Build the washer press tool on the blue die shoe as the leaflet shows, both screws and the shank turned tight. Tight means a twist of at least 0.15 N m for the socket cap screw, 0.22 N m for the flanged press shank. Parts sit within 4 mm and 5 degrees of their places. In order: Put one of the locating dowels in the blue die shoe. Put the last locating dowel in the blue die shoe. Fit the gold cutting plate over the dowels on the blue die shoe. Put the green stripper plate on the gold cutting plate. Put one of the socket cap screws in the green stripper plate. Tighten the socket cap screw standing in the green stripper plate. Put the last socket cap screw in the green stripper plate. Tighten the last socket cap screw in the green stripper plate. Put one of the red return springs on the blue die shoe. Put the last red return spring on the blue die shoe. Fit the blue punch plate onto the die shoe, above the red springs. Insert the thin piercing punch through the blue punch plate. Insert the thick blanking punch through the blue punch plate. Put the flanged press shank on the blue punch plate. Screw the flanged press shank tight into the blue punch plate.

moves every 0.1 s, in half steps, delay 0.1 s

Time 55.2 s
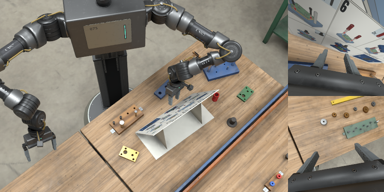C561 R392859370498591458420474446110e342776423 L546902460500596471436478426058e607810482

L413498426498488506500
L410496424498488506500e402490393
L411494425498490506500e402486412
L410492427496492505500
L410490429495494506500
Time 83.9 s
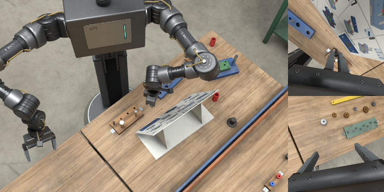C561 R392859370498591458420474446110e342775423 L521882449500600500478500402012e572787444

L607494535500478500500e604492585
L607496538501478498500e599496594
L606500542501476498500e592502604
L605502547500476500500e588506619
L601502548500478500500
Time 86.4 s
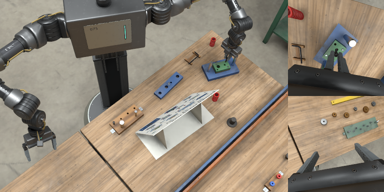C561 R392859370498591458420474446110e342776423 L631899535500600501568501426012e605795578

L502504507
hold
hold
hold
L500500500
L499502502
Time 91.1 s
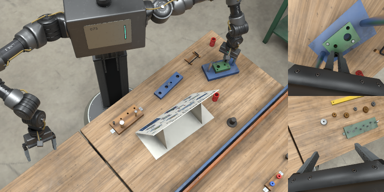C561 R392859370498591458420474446110e342775423 L631910537501600499417501556020e612787565

L500498503502414501500
L500498503502394501500e495512512
L500500500500390500500
L501500498500388500500
L500500500500390500500e495512512
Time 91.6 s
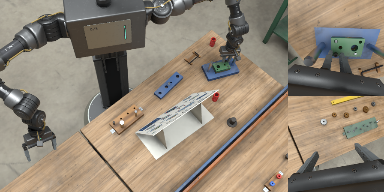C561 R392859370498591458420474446110e342776423 L631910537500600500402500479022e611789567

L500500500500390500500
L499500502500390500500e493516515
L499500502500390500500
L500500500500388500500e490516515
L500498500500390500500
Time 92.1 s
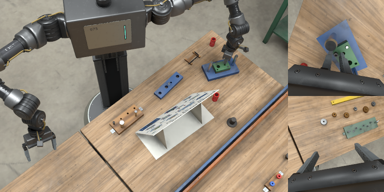C561 R392859370498591458420474446110e342776423 L631910537500600500466500406022e609792570

L500500500500390500500e490516515
L500500500500388500500
L500500500500390500500e491518514
L499500502500390500500
L500500500500390500500e490524515
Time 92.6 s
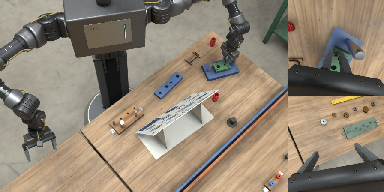C561 R392859370498591458420474446110e342775423 L631910537500600500561500421022e607797574

L500500500501390498500
L500500500500388500500e488530514
L500498500500390500500
L500500500500390500500
L500500500500390500500e489530509
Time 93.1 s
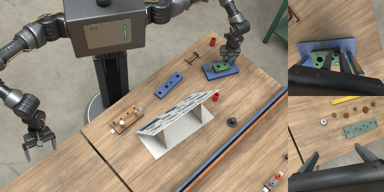C561 R392859370498591458420474446110e342775423 L631910537500600500600500509022e604803578

L500500500500390500500
L500500500500390500500
L500500500500388500500e487530510
L500500500500390500500
L500500500500398500478
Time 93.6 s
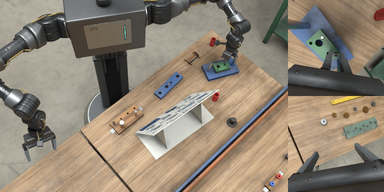C561 R392859370498591458420474446110e342775423 L631910537500600500545500589022e601810580

L500498500500436500500
L498500499500484500500
L498500499500542500500e503492500
L498500499500588500500
L498500499500608500500e510476495
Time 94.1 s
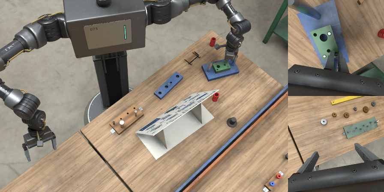C561 R392859370498591458420474446110e342776423 L631910537500600500529500596012e600813581

L500500500500610500500
L500500500500610500500
L500500500500612500500e513474488
L500500500502612501500
L500500500500610500500e512474489
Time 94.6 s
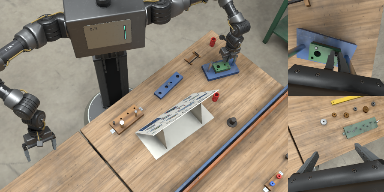C561 R392859370498591458420474446110e342775423 L631910537500600500596500526012e603805579

L500500500500610500500
L500500500500612500500e510478488
L500500500500612500500
L500500500500610500500e511478483
L500500500501610498500
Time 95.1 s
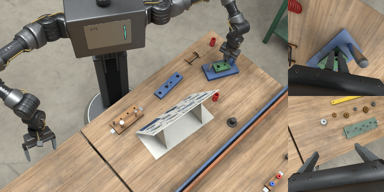C561 R392859370498591458420474446110e342776423 L631910537500600500574500433012e606799575

L500500500501612498500e509482486
L500500500500610500500
L500500500502610501500e510488485
L500500500502610501500
L500500500500610500500
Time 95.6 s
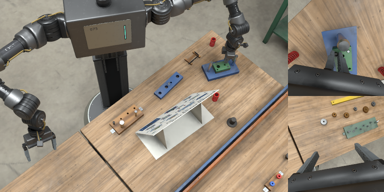C561 R392859370498591458420474446110e342776423 L631910537500600500482500402012e608794571

L500500500500610500500e508486488
L500500500500610500500
L500500500500610500500
L500500500500610500500e506492487
L500500500500612500500
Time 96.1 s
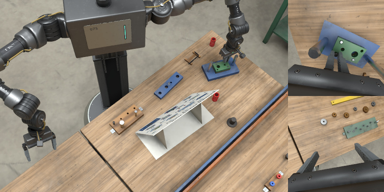C561 R392859370498591458420474446110e342775423 L631910537500600500408500462012e610790567

L498500499500610500500
L498500499500610500500e506490487
L498500499500604500510
L498500499500564500500
hold
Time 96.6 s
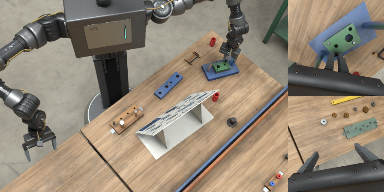C561 R392859370498591458420474446110e342775423 L631910537500600500415500553013e612787564

hold
hold
hold
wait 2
L500498500500456500500e495508512
L500498500500412500500
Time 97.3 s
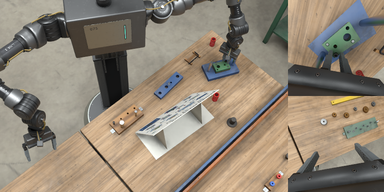C561 R392859370498591458420474446110e342775423 L631910537500600500417500556022e612787564

L500500500500392500500
L502500501500390500500e495508512
L500500500500390500500
L500500500500390500500e494514513
L500500500500390500500
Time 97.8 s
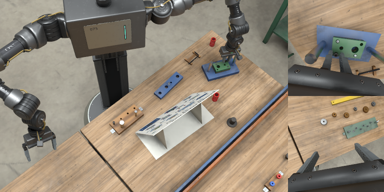C561 R392859370498591458420474446110e342775423 L631910537500600500405500469022e611789567

L499500502500390500500
L499500502500390500500e494516513
L500500500500390500500
L501500498500390500500e491516514
L500500500500390500500
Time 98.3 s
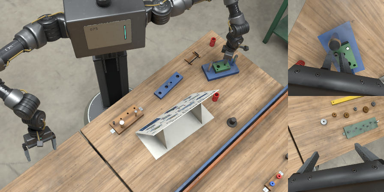C561 R392859370498591458420474446110e342775423 L631910537500600500475500403022e609793571

L500500500500390500500e491518514
L499500502500390500500
L500500500500390500500e490524515
L500500500500390500500
L501498498500390500500
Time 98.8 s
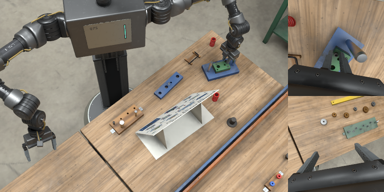C561 R392859370498591458420474446110e342775423 L631910538500600500569500427022e606798575

L498498499500390500500e490526512
L498500499500390500500
L500500500500390500500
L500500503500388500500e488530511
L500500500500390500500
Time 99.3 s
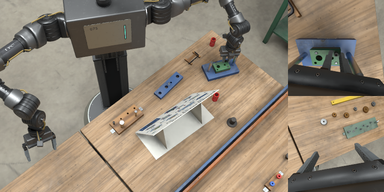C561 R392859370498591458420474446110e342775423 L631910537500600500598500519022e604804578

L500500500500388500500
L500500500500390500500e489530507
L500500500500390500500
L500500500500398500478
L500500500500436500500
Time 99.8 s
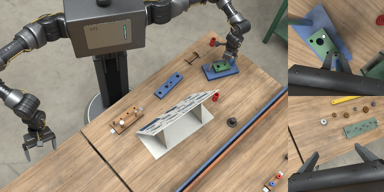C561 R392859370498591458420474446110e342776423 L631910537500600500536500593022e600812581

L500500500500484500500
L500500500500542500500e502492501
L500498500500586500500
L500498500500608500500e510474495
L500498500500612500500
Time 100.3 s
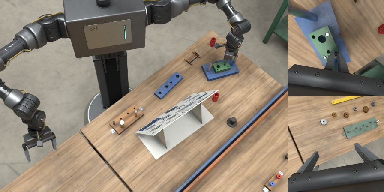C561 R392859370498591458420474446110e342776423 L631910537500600500538500592011e600811581

L500498500500610500500
L500498500500610500500e513476488
L500498500500610500500
L500498500500610500500
L500498500500610500500e513478485
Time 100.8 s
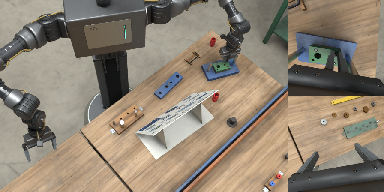C561 R392859370498591458420474446110e342775423 L631910537500600500599500516011e603804578

L500498500500610500500
L500498500500610500500e512478486
L500498500500610500500
L500498500500610500500e510478485
L500498500501610498500e510482485
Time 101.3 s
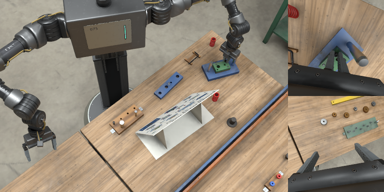C561 R392859370498591458420474446110e342776423 L631910537500600500567500426011e606798575

L500498500501612498500
L500498500500610500500e509484486
L500498500500612500500
L500498500500610500500e506488487
L500498500500610500500
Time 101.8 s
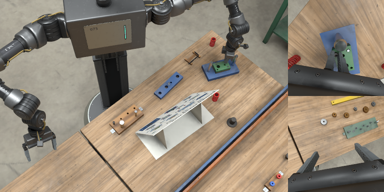C561 R392859370498591458420474446110e342775423 L631910537500600500473500404011e609793570

L500498500500612500500
L500498500501610498500e506492487
L500498500501610498500
L500498500500610500500
L500498500500610500500e506488487
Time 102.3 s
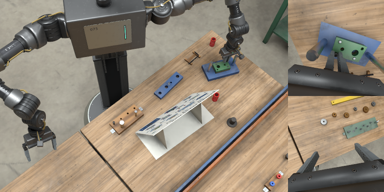C561 R392859370498591458420474446110e342776423 L631910537500600500404500471011e611790567

L500498500500612500500
L500498500500602500510e502492494
L500498500500566500500
L500498500500516500500
L500498500500456500500
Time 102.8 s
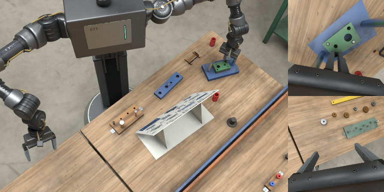C561 R392859370498591458420474446110e342776423 L631910537500600500417500556012e612787564

L499500502500410500500e495508512
L499500502500390500500
L500500500500384500500
L500500500500384500500e495512512
L500500500500384500500
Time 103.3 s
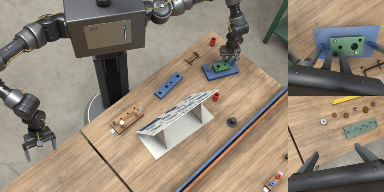C561 R392859370498591458420474446110e342776423 L631910537500600500401500486021e611789566

L500500500500384500500e493516518
L499500502500386500500
L498500499500386500500
L498500499500384500500e491516514
L500500500500384500500
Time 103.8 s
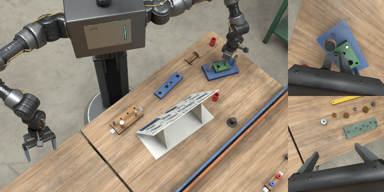C561 R392859370498591458420474446110e342776423 L631910537500600500462500407021e609792570

L500500500500384500500e489522519
L500498500500384500500
L500498500500384500500
L500498500500386500500e490520515
L500500500500386500500
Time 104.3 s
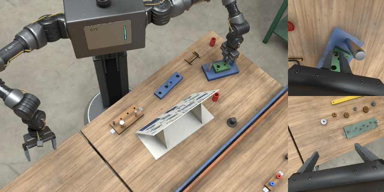C561 R392859370498591458420474446110e342776423 L631910537500600500562500421021e607797574

L500500500500384500500e488526514
L500500500500384500500
L500500500500384500500e488530511
L499502502500392500479
L500500500500434500500
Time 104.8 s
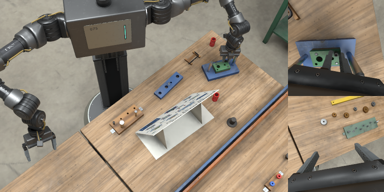C561 R392859370498591458420474446110e342775423 L631910537500600500599500514021e604804578

L500500500500476500500
hold
hold
hold
hold
L500500500500548500500
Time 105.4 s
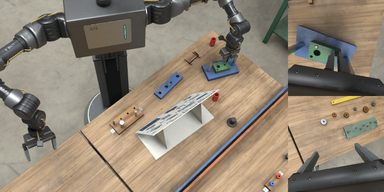C561 R392859370498591458420474446110e342775423 L631910537500600500590499543010e603806579

L500500500500594500500e509478492
L500500500500614500500
L500500500502614501500e512478486
L500500500500616500500
L500500500500614500500
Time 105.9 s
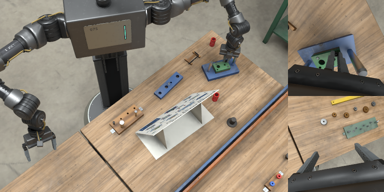C561 R392859370498591458420474446110e342776423 L631910537500600500595500469010e605801576

L500500500500614500500e511478483
L500500500500614500500
L500500500500616500500e511484483
L500500500500616500500
L500500500500616500500e509488486
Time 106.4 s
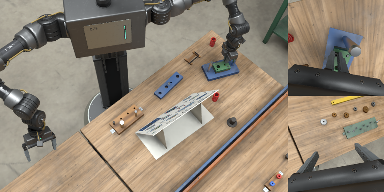C561 R392859370498591458420474446110e342776423 L631910537500600500522500402010e608795572

L500500500500616500500
L500500500500614500500
L500500500501614498500e507486485
L500500500501616498500
L500500500500616500500
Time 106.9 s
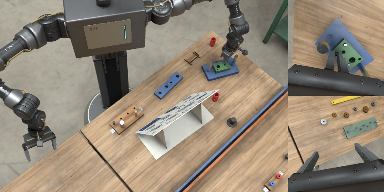C561 R392859370498591458420474446110e342776423 L631910537500600500427500432010e610791568

L500500500500616500500e506494487
L500500500500616500500
L500500500500616500500
L500500500500608500511e505494488
L500500500500568500500
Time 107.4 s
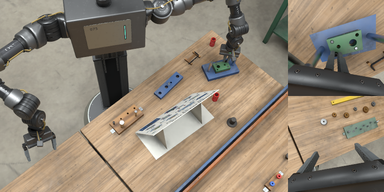C561 R392859370498591458420474446110e342775423 L631910537500600500405500530010e612788565

L500500500500516500500
L500500500500456500500
L500500500500410500500e497508510
L499500502500390500500
L500500500500384500500
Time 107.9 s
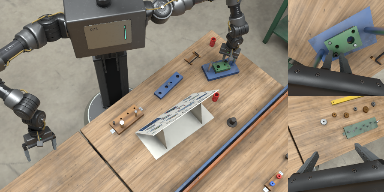C561 R392859370498591458420474446110e342775423 L631910537500600500404500528021e611788565

L500500500500384500500e494514513
L500498500500384500500
L499500502500386500500
L499500502500386500500e494514513
L500500500500386500500
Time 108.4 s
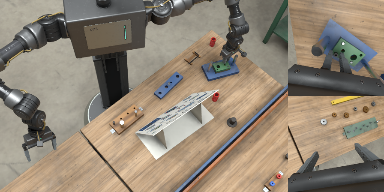C561 R392859370498591458420474446110e342776423 L631910537500600500428500430021e610791568

L500500500500384500500e490518515
L500500500500386500500
L500500500500386500500e490516515
L500500500500384500500
L500500500500384500500e491522514
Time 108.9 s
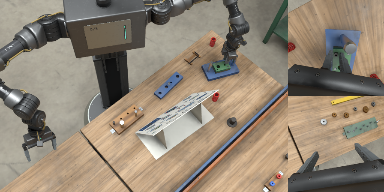C561 R392859370498591458420474446110e342775423 L631910537500600500524500403021e608795572

L500500500500384500500
L500498500500384500500e489528517
L500498500500386500500
L500500500500386500500
L500500500500386500500e487524515
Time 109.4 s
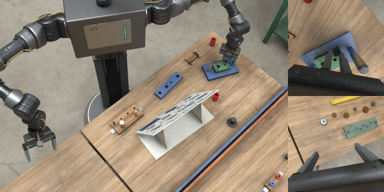C561 R392859370498591458420474446110e342776423 L631910537500600500596500473021e605801576

L500500500500392500479
L500500500500432500500
L500500500500484500500
L500500500500544500500e503494497
L500500500500590500500
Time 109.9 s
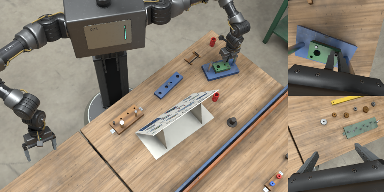C561 R392859370498591458420474446110e342776423 L631910537500600500591500541011e603805578

L500500500500610500500
L500500500500616500500e513474485
L500500500500616500500
L500500500500614500500e511480483
L500500500500616500500
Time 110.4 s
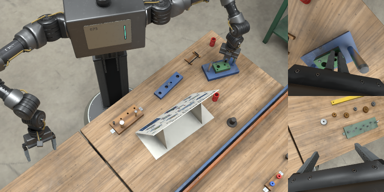C561 R392859370498591458420474446110e342775423 L631910537500600500587500451010e606799575

L500500500501616498500e511478483
L500500500501614498500e509482486
L500500500500614500500
L500500500500614500500e510484485
L500500500500614500500
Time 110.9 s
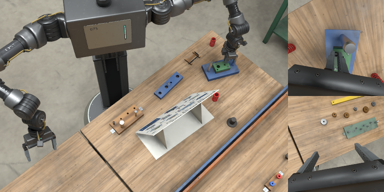C561 R392859370498591458420474446110e342775423 L631910537500600500501500400010e608794571

L500500500502616501500e508490488
L500500500500614500500
L500500500500616500500
L500500500500616500500
L500500500500616500500e506494487
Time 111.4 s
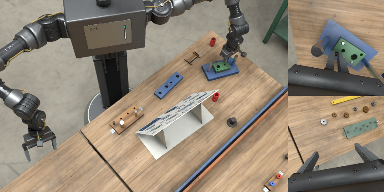C561 R392859370498591458420474446110e342776423 L631910537500600500414500449010e610790567

L500500500500616500500
L498500499500614500500
L498500499500608500511e505492488
L498500499500568500500
hold
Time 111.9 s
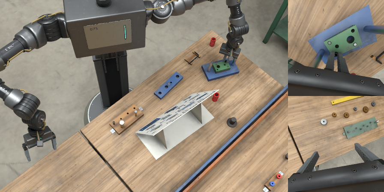C561 R392859370498591458420474446110e342776423 L631910537500600500412500548010e612787564

hold
L502500501
hold
hold
hold
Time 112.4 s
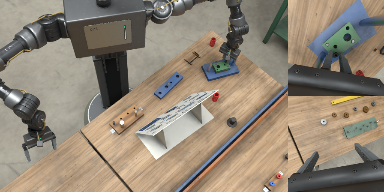C561 R392859370498591458420474446110e342776423 L631911537500600500418500557021e612787564

hold
hold
L500500500500456500500
L500500500500410500500e497508510
L500500500500390500500
L500500500500390500500
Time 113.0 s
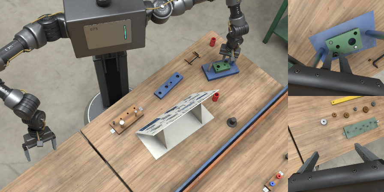C561 R392859370498591458420474446110e342775423 L631910537500600500402500519021e612788565

L499500502500390500500e494514513
L500498500500390500500
L500498500500390500500
L500500500501388498500e496514515
L500500500501390498500
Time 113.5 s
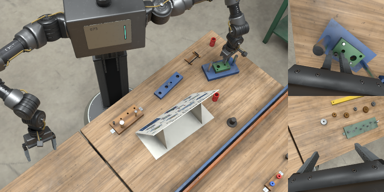C561 R392859370498591458420474446110e342775423 L631910537500600500431500427021e610790568

L500500500500390500500
L500500500500388500500e490516515
L500500500500390500500
L500500500500388500500
L499500502500388500500e491516514
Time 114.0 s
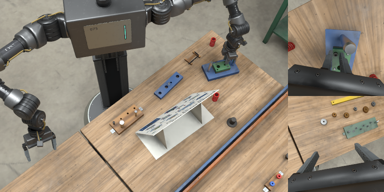C561 R392859370498591458420474446110e342775423 L631910537500600500525500403021e608795572

L500500500500390500500
L500500500500390500500e489524517
L500500500500390500500
L500498500500388500500e486524520
L500498500500390500500
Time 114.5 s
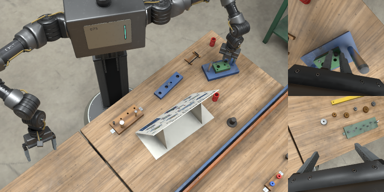C561 R392859370498591458420474446110e342775423 L631910537500600500595500470021e606800575

L498500499500392500500e487526515
L500500500500390500500
L500500500500388500500e486528514
L500500500500390500500
L500500500500388500500e487530510
